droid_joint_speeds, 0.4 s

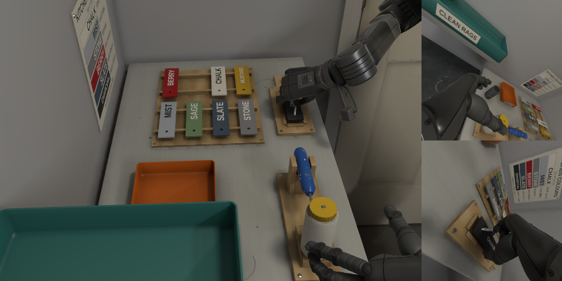R joints -18 50 -11 127 -10 -93 41, 282 -445 26, -20 -55 -81, 94 -35 1, 21, tips 15 22 125, 15 71 125, 6 44 63, -10 43 56, -22 42 50. L joints 29 27 -17 103 69 -60 58, 510 78 233, -6 -94 -33, -98 -1 19, 96, tips 15 12 123, 21 -106 124, 4 -106 125, -13 -107 122, -28 -104 102. Torso joints 396. Base. Camera 809 358 721, -27 -71 -66, -93 38 -3

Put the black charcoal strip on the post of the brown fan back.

[0.01, -0.01, -0.02, -0.03, -0.02, 0.02, 0.01, 0.80, -0.003, -0.045, 0.010, -0.006, 0.044, 0.010, 0.000, 0.000, 0.000, 0.000, 0.000, 0.000, 0.000, 0.000, 0.000, 0.00, 0.00, 0.00, 0.00, 0.00, 0.00, 0.00, 0.00, 0.000, 0.000, 0.000, 0.000, 0.000, 0.000, 0.000, 0.000, 0.000, 0.000, 0.000, 0.000, 0.000, 0.000, 0.000, 0.000, 0.000, 0.000, 0.000]
